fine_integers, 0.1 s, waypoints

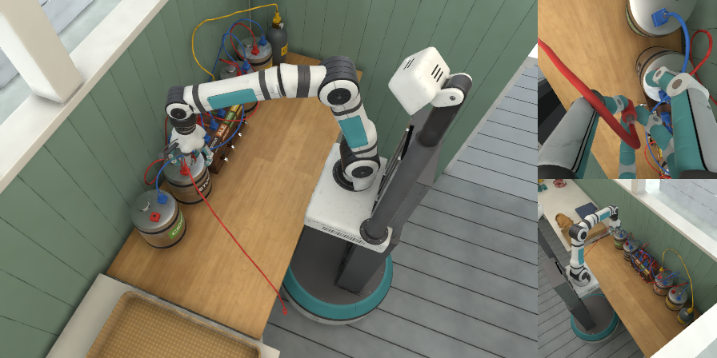R 550 220 391, 4 2 -100, 37 -93 -1, 11, tips 0 -12 146, 45 -14 151, 8 12 147, -8 11 146, -46 -15 151. Base. Camera 62 758 1395, 20 -47 -86, -92 -38 0
54985,22044,39081,-30708,-5959,-620,1114,0,-1227,14555,4536,-1426,15112,836,1173,14674,-815,1143,14625,-4580,-1508,15132,0,0,0

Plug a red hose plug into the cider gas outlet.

55191,11495,40434,-31229,-2937,-510,2625,0,2186,11573,4566,-1449,15123,-1207,-1682,11950,1207,-1677,11979,-4636,-1547,15156,0,-24,1
